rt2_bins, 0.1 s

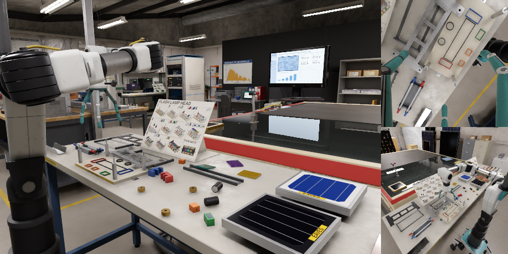R 324 264 194, 0 0 -100, -99 -16 0, 175, tips 0 -96 200, 83 48 200, -83 48 200. Base. Camera -43 -905 374, 59 79 -18, 80 -60 -2

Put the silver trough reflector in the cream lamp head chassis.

0 128 129 128 127 128 128 0 128 128 128 128 128 128 128 128 128 120 145 128
